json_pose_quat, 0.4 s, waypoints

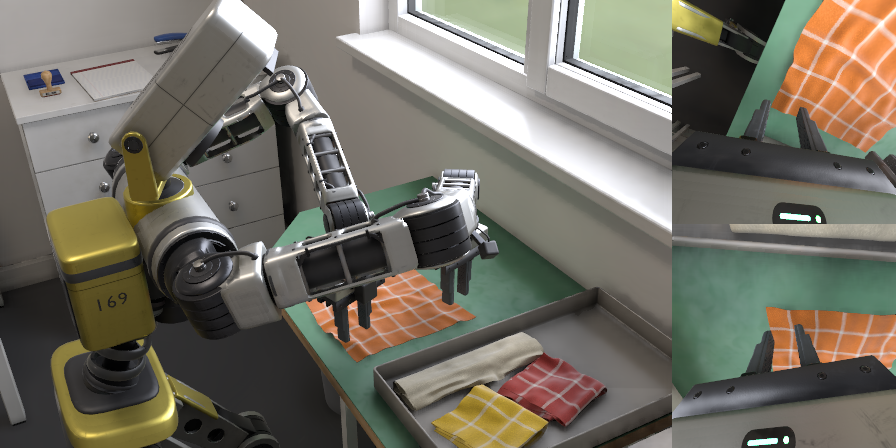R 502 -114 53, 0 0 -100, -96 -28 0, 30. L 299 -116 54, 2 0 -100, 95 30 2, 38. Base. Camera -151 -1078 875, 35 79 -50, 90 -43 -5
{"right": {"position": [0.502, -0.114, 0.053], "rotation": [0.001, -0.801, 0.598, -0.001], "gripper": 0.030}, "left": {"position": [0.299, -0.116, 0.054], "rotation": [0.007, 0.593, 0.805, 0.008], "gripper": 0.038}, "base": [0.000, 0.000, 0.000]}

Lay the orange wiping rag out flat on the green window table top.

{"right": {"position": [0.505, -0.085, 0.059], "rotation": [0.001, -0.904, 0.428, 0.000], "gripper": 0.033}, "left": {"position": [0.294, -0.091, 0.060], "rotation": [0.002, 0.416, 0.909, 0.002], "gripper": 0.041}}
